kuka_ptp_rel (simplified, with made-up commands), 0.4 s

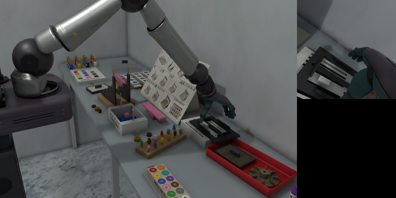R joints 18 60 3 79 46 8 -56, 689 -149 92, 0 0 -100, 100 -9 0, 96, tips 15 -20 119, 21 112 121, 4 112 122, -12 113 118, -27 107 100. Torso joints 748. Base. Camera -23 -860 599, 45 80 -40, 87 -49 1

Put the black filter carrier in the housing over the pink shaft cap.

PTP_REL {A1 0.30, A2 0.40, A3 0.56, A4 0.01, A5 -0.08, A6 -0.53, A7 -0.27}
SET_thumb({thumb_x 0.0, thumb_y 3.6, thumb_z 1.5})
SET_index({index_x -0.1, index_y -0.8, index_z 0.2})
SET_middle({middle_x 0.0, middle_y 0.4, middle_z 0.9})
SET_little({little_x -0.7, little_y 1.5, little_z -0.5})
